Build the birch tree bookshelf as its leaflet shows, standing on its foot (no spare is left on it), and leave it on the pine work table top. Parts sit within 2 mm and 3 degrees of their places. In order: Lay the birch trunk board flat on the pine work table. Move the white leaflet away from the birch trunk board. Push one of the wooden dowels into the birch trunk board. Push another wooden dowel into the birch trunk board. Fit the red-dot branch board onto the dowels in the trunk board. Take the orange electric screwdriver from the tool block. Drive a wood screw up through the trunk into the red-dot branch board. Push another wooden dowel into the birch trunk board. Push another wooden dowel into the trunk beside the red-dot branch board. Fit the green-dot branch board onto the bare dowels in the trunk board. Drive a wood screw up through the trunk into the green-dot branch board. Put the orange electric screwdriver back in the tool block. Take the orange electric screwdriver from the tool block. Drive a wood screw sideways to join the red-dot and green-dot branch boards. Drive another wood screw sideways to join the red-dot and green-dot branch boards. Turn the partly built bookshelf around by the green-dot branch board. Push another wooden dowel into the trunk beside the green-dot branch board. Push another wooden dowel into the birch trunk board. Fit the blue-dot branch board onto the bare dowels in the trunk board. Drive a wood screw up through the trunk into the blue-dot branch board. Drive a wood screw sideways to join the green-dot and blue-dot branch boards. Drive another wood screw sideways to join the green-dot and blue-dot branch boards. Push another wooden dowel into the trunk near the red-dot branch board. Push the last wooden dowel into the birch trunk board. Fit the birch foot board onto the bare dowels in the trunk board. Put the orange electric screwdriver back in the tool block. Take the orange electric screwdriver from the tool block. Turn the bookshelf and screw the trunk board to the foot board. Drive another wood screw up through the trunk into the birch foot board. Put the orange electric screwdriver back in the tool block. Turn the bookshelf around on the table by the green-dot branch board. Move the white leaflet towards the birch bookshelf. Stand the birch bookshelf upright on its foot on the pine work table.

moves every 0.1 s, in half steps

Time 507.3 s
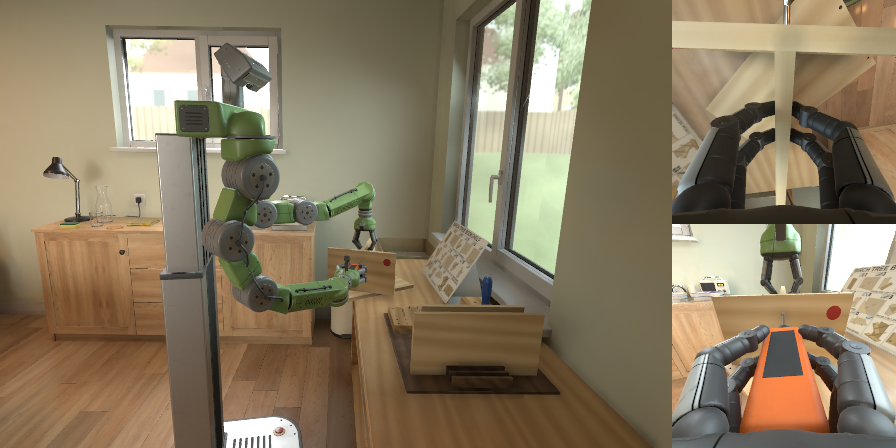C512 R520623607528502596596500472030t519477644i518524645m482526646r482476645e448602499 L535617660503600502404502527008t518511645i518488645m482487645r482511645e469568620

R506496510 L494540488
R502496502 L494534488
R498498488 L494528490498500504500
R496498472 L494520492
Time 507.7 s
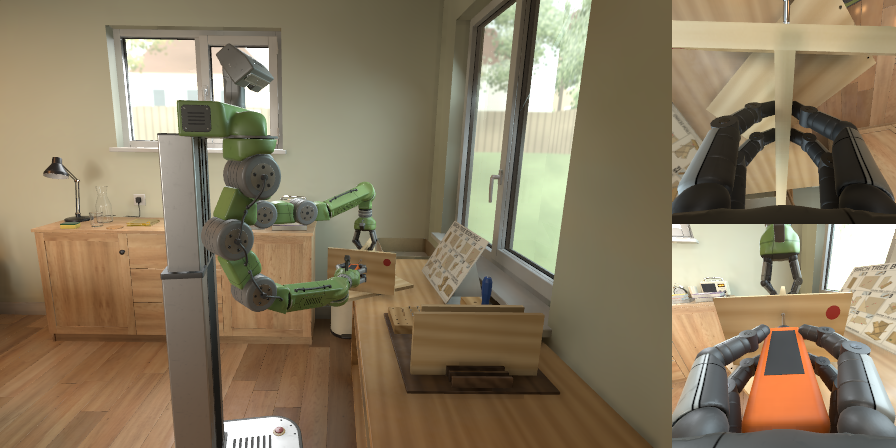C512 R520623606527503596596501473030t520478644i518524645m482526646r482475645e446601497 L535617660503600502404502527008t518511645i518488645m482487645r482511645e469568619

R498488460496500500500 L494514492500500502500
R506474456492502494500 L494508494500500500500
R522454458486504486500 L496502494
R536438462480506480500 L496496496500500500500
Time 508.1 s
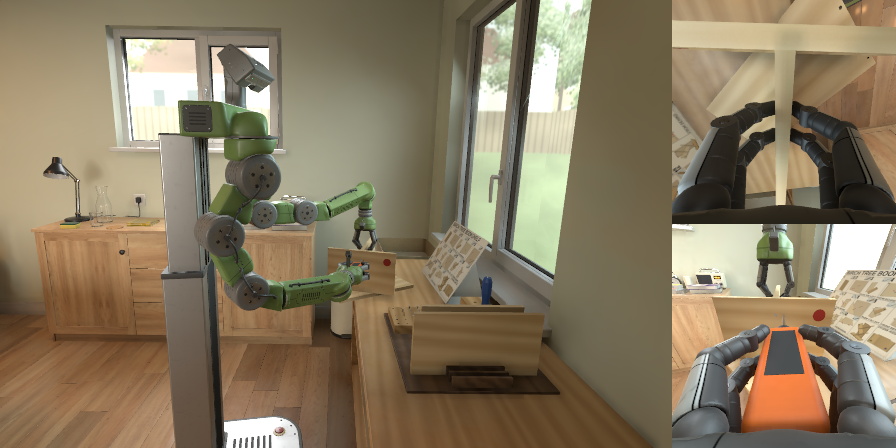C512 R523616597530508595595493471030t520478644i518524645m482526646r482475645e442599494 L535617660503600501404502527008t518511645i518488645m482487645r482511646e468568619

R546426464476508478500 L496490496
R550424462474508476500 L498484496
R550424458472508476500 L498480496502496498500
R548426456472506476500 L500476496502492498500
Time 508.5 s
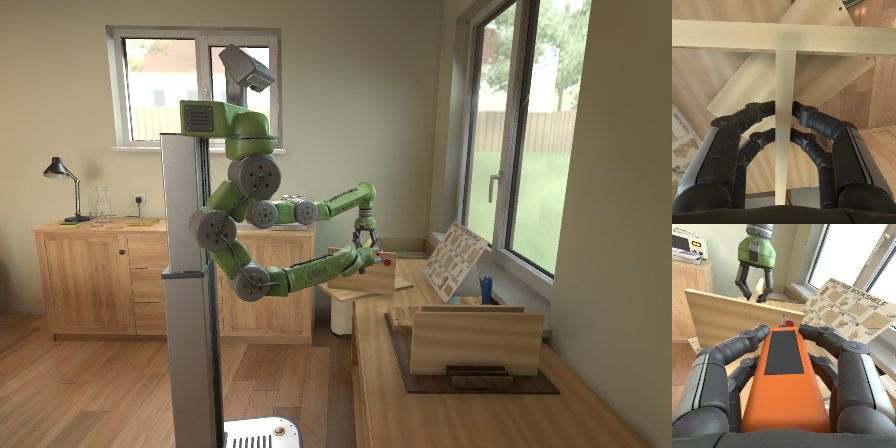C512 R534602590537521591591471470030t520478644i518524645m482526646r482475645e442593495 L535616660502600502403502525008t518511645i518488645m482487646r482511646e468568619

R546430454472504476500 L500476494502482498500
R546436454470504476500 L502478494500474498500
R546440452470504476500 L504484494500468500500
R546444452468502478500 L506486494500464500500
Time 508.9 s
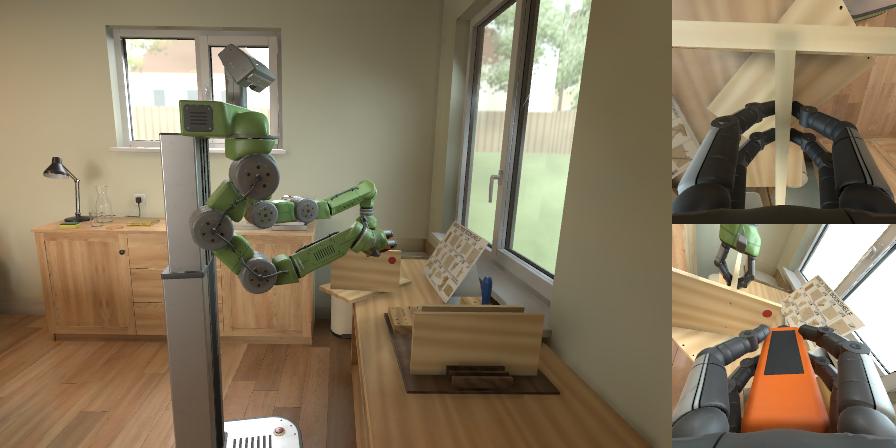C512 R544590581543531585584452475030t520478644i518524645m482526646r482475646e447589498 L536615660502600502400502509008t519511645i518487645m482487646r482511646e469566619

R544450450468500478500 L506486492500462498500
R542452448468500478500 L504486492502462498500
R540458446468500480500 L504486492502462498500
R538458446468500482500 L504486492500462498500
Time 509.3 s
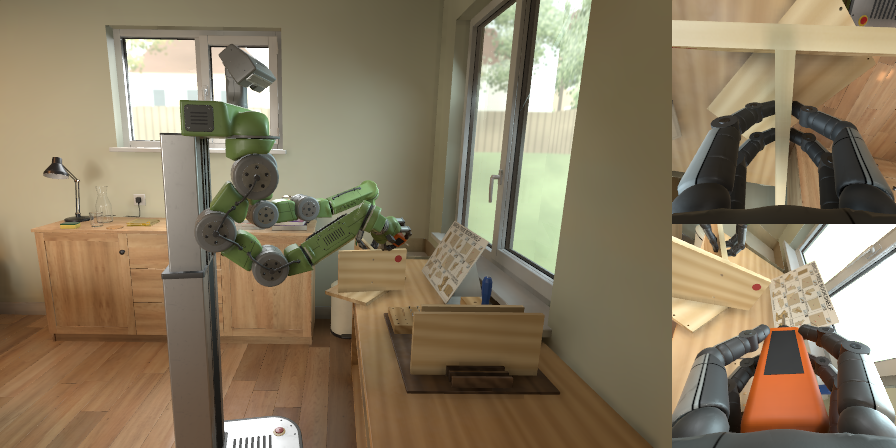C512 R554581571549543576575435488030t520478644i518524645m482526646r482475646e455585501 L537615659502600503402502481008t519511645i518487645m482487646r482511646e470564618

R536460446468498482500 L506486494500464500500
R536464444466496482500 L506486494500464500500
R536464442466496482500 L506486494500462498500
R534464440466496484500 L506486494500462498500
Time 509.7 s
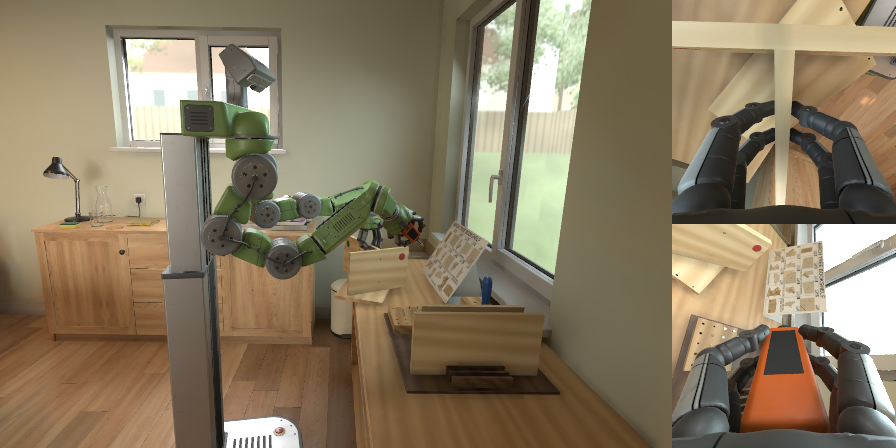C512 R564573558554554565565424510030t520478644i518524645m482526646r482475646e464580502 L540615658501600503412502452008t519511645i518487645m482487646r482511646e471562619

R532464438466494486500 L506486494502464498500
R530464436466494486500 L506484494502464500500
R528466434464494486500e548478500 L506484494500462500500
R526466434464492488500e550480498 L506486494500462498500
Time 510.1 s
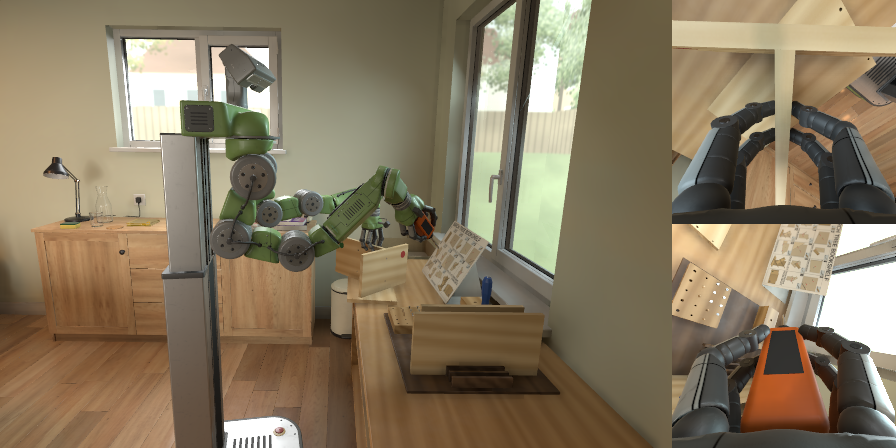C512 R571567545557564552556424532030t520478644i518524645m482526646r482475646e473575502 L542615658499600503429502430008t519511645i518487645m482487646r482511646e473559619

R524466432466492488500 L508486496500464498500e514496504
R522470434468492490500 L506486496500466498500e516500504
R510482456478494494500 L502486496502478500500
hold
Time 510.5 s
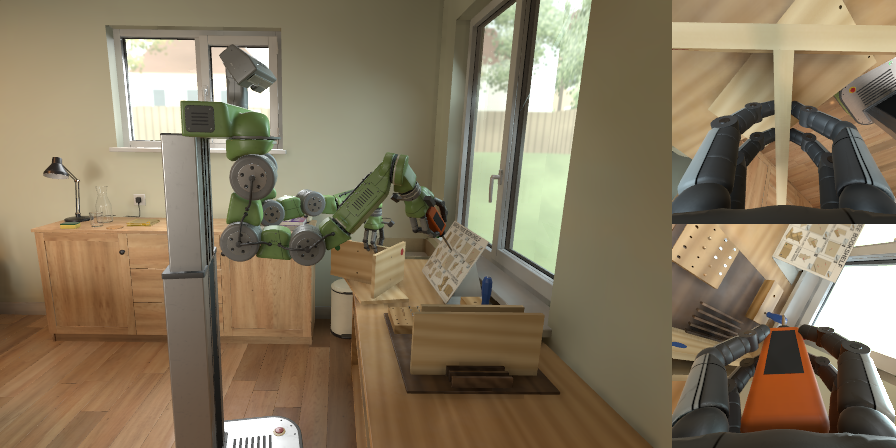C512 R576563535558569543549428549030t520478644i518524645m482526646r482475646e481570501 L543615658499600503444502417008t519511645i518487645m482487646r482511646e475559619

hold
hold
R496496496 L496486496500500498500
L498486496
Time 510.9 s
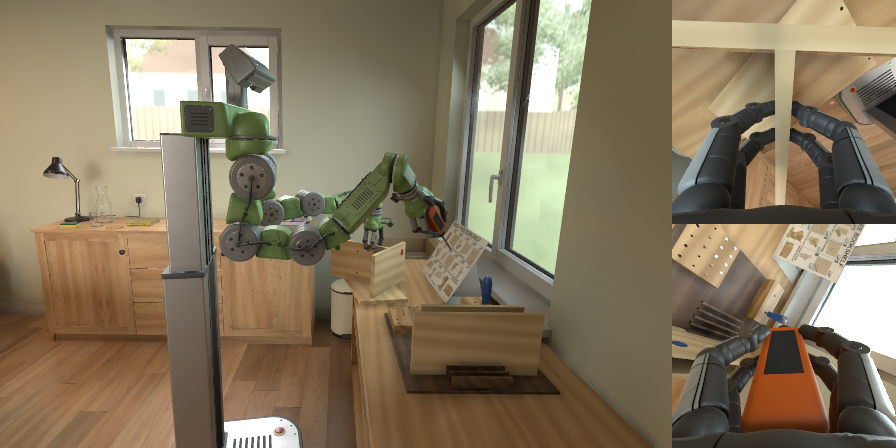C512 R575563535558569543549428549030t520478644i518524645m482526646r482475646e481570501 L543615658499600503444502417008t519511645i518487645m482487646r482511646e475559619

hold
R498494484496500498500 L498484496500494500500
R506486458482496496500 L500486496500480500500
R514478432470490494500 L504486496502468500500e514494504
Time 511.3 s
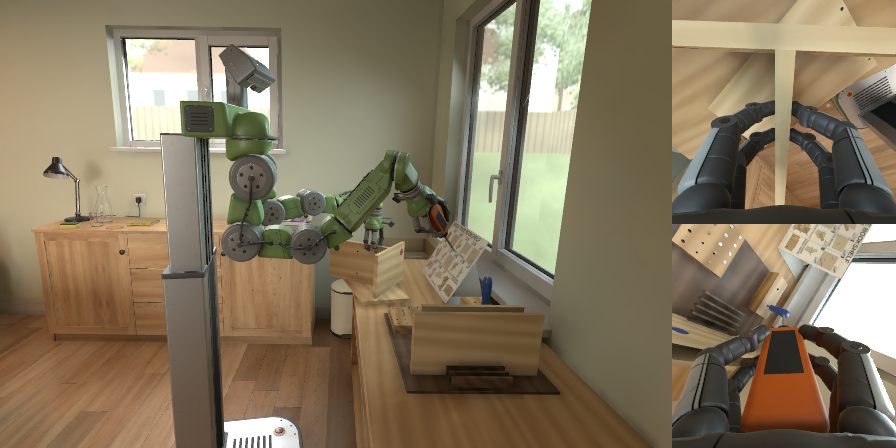C512 R577561529559572538547432556030t520478644i518524645m482526646r482475646e482569501 L544615658498600503452502412008t518511645i518487645m482487646r482511646e476559619

R516478420464488494500 L508486496502464500500e516496504
R514484416464488494500 L508484498500462498500e516494506
R512490416464488496500 L508484498500462498500e514496506
R508496412464488496500 L506484498502462498500
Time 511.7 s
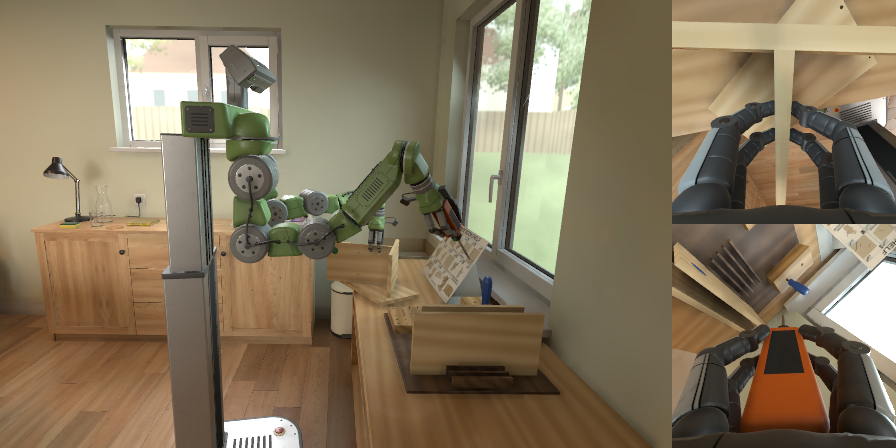C512 R581559514558577526539445574030t520478644i518524645m482526646r482475646e488564498 L546615658498600502475502403008t519511645i518487645m482487646r482511646e478559620

R506502410464488498500 L506486498502462498500
R504508408464488498500 L506484500500462498500
R502514406464488500500 L506484498500462500500
R498520404466488502500t498535482i501451469r501550468 L506484498502464500500
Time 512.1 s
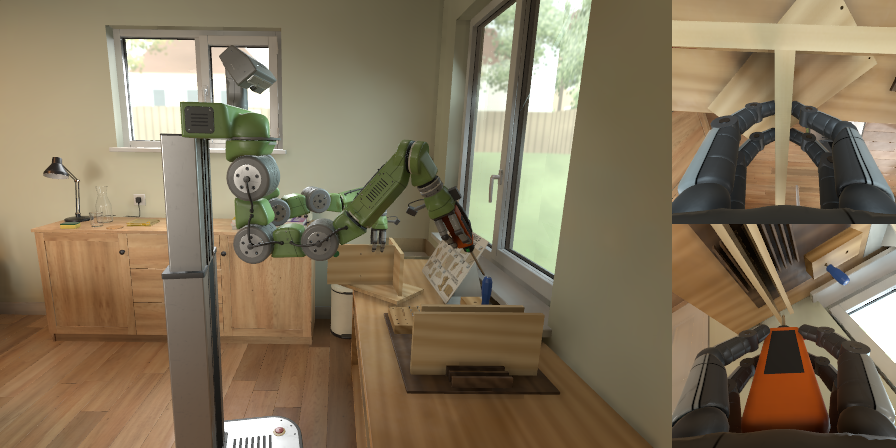C512 R583562493557581509530469590030t520478644i518524645m482526646r482475646e491564494 L548615658497600502506502400008t519511645i518487645m482487646r482511646e480557621

R496524402466486502500 L506486498502464500500
R494528404466486502500 L504486500500464498500
R494526408468488504500 L504484500500462498500
R492524420472490504500 L504486500500462500500
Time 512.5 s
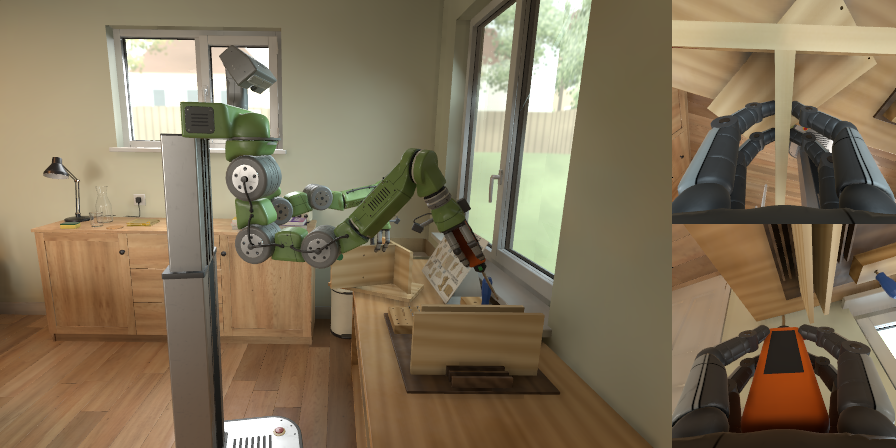C512 R583569473555583495521492597030t519477645i518524645m482526646r482475645e492567489 L550615659497600501533502406008t519511645i518487645m482487646r482511646e482554622

R492516442478492502500 L504484500502464500500
R494510464488496500500 L504486502502466498500
R494500484494498500500 L502488502502470498500
R494496494 L500492500500478500500
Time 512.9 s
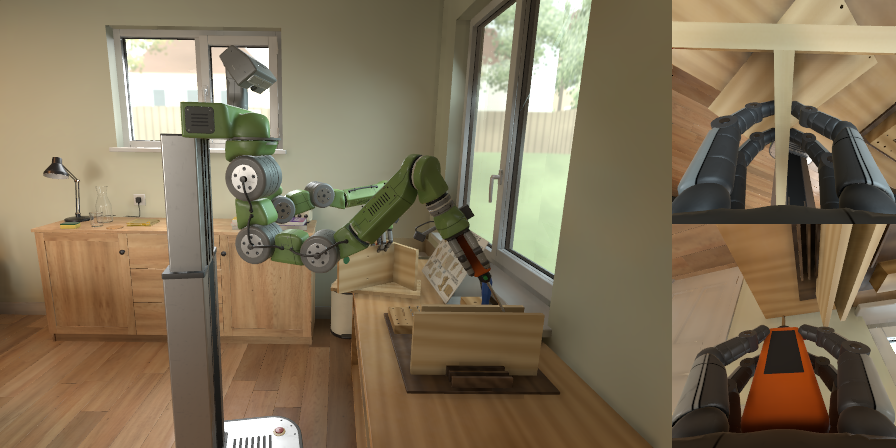C512 R583571467554583490517501598030t519477645i518524645m482526646r482475645e492570487 L551616659497600501554502416008t519511645i518487645m482487646r482511646e484552623

L500494498500488500500
L498494498
L496494498
L496502498t500478488i500533481m500533481r500467480
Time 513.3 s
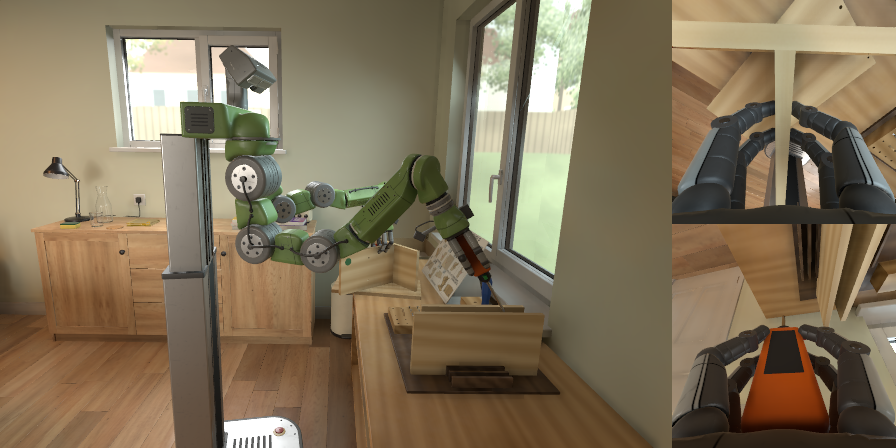C512 R583571466554583490518501598030t519477645i518524645m482526646r482475645e492570487 L552617659497600501557502418008t518511645i518487645m482487646r482511646e484552623

Lt500496499i500506498m500507498r500493498
Lt500501500i500499500m500499500r500501500
Lt500501500i500499500m500499500
Lt500501499i500499499m500499499r500501499
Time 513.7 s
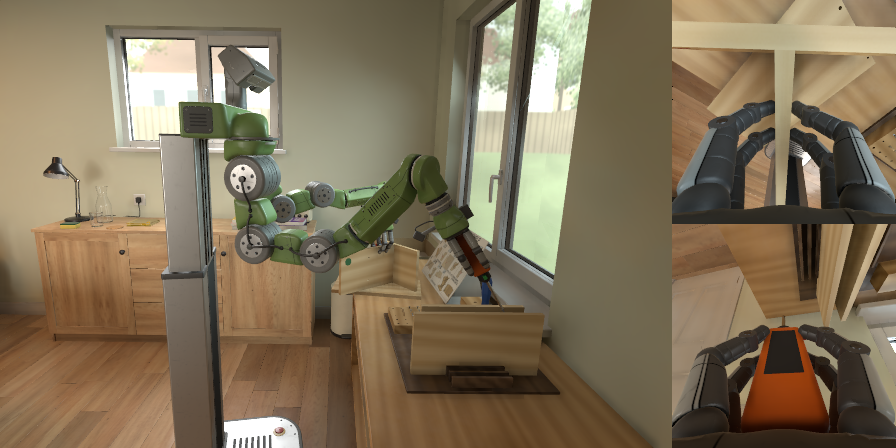C512 R583571466554583490518501598030t519477645i518524645m482526646r482475645e492570487 L552617659497600501557502418013t519514646i518485646m482484647r482513647e485552623

Lt500502499i500499499m500499499r500501499
L494502498t500508500i500493500m500493500r500510500
R496496500 Lt500509501i500491501m500492500r500511500
Lt500506501i500493501r500508500
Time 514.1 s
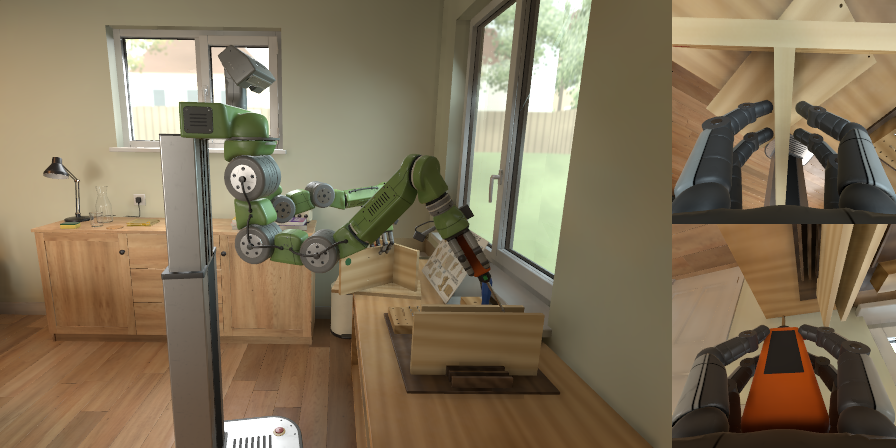C512 R583571466554583490518501598030t519477645i518524645m482526646r482475645e492570487 L552617659497600501557502418027t518521646i518478646m482478646r482522646e484552623

Li500497500m500497500r500503500
L498496500t500501500
L498486500
L498476500
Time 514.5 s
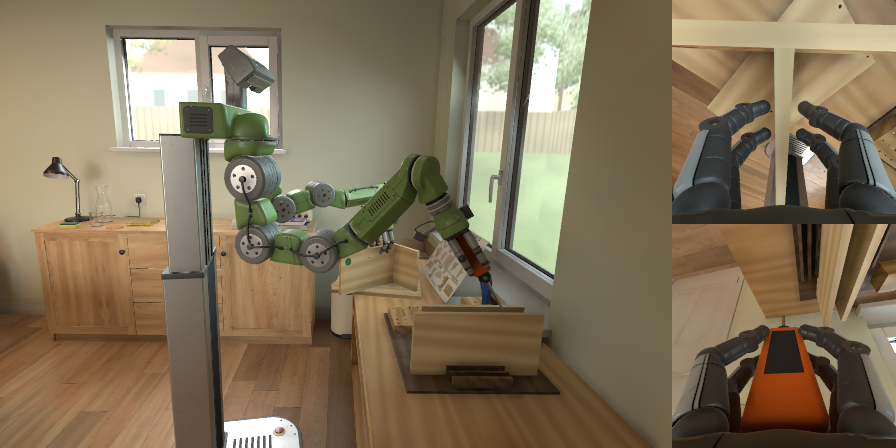C512 R583571466554583490518501598030t519477645i518524645m482526646r482475645e492570487 L552615659497600501557502418030t518523646i518477646m482477646r482523646e485551623

L498468500
L498466498
L498468500
L498472500
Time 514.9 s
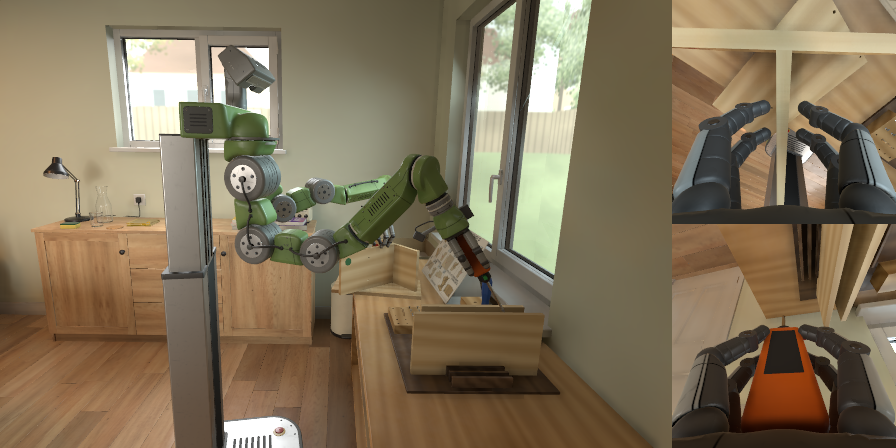C512 R583571466555583490518501598030t519477645i518524645m482526646r482475645e492570487 L552609659497600501557502418030t518523646i518477646m482477646r482523646e485548623

L498480500
L498488500
hold
hold
L496498500
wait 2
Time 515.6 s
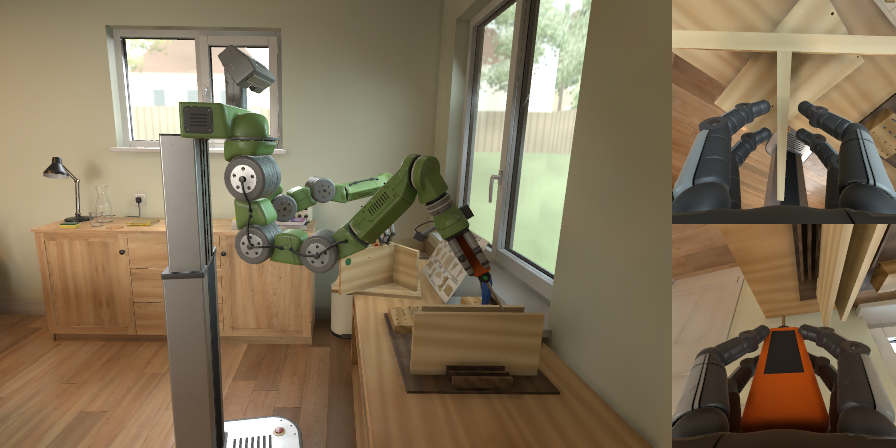C512 R583571466554583490518501598030t519477645i518524645m482526646r482475645e492570487 L552607659497600501557502418030t518523646i518477646m482477646r482523646e485547623

hold
R494494500
R492494500
R494494500
L496498502
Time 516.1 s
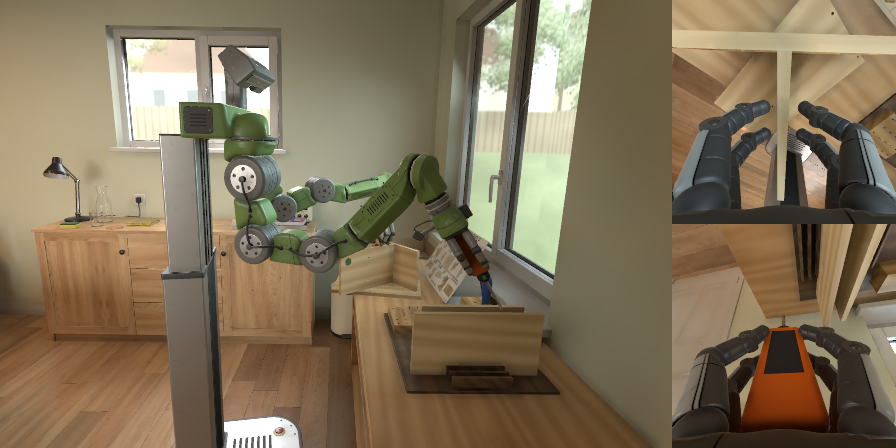C512 R582571466555583490518501598030t519477645i518524645m482526646r482475645e492570487 L552607659497600501557502418030t518523646i518477646m482477646r482523646e485547624

hold
R496496500
Lt500502501i500499501m500499501r500501501
Lt500512504i500489504m500489504r500511504
Lt500527505i500471505m500471505r500529505
Lt500541501i500457501m500457501r500543501
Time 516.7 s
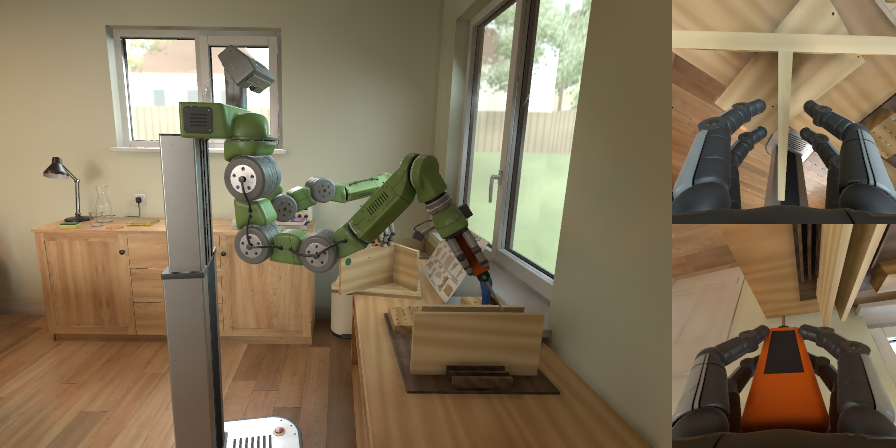C512 R582571466554583490518501598030t519477645i518524645m482526646r482475645e492570487 L552607659497600501557502418052t519535650i518467650m482466650r482533650e485547624

Lt500538497i500460497m500460497r500540497
Lt500524496i500474495m500474495r500526495
Lt500512497
hold
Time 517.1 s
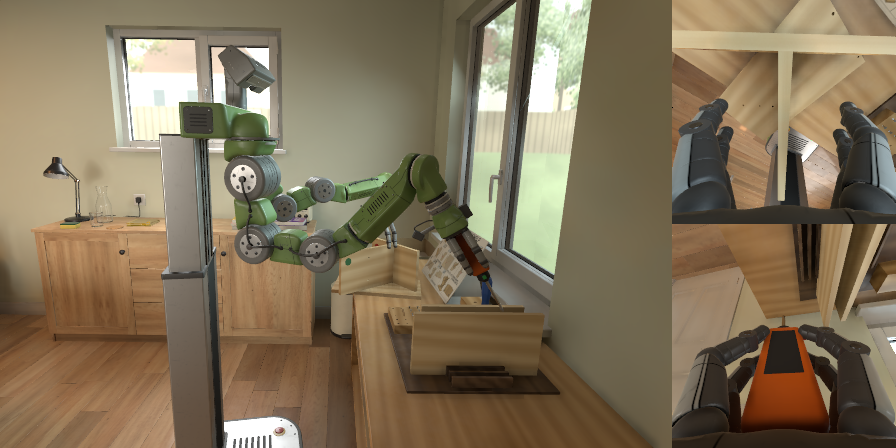C512 R582571466554583490518501598030t519477645i518524645m482526646r482475645e492570487 L552607659497600501557502418126t519571648i518429648m482428648r482571648e485547624

hold
hold
Re504496500 L498494496500508500500t500491500i500504500m500504500r500496500e504512500
Re502496500 L500488494500520500500t500487500i500510500m500510500r500490500e504516498
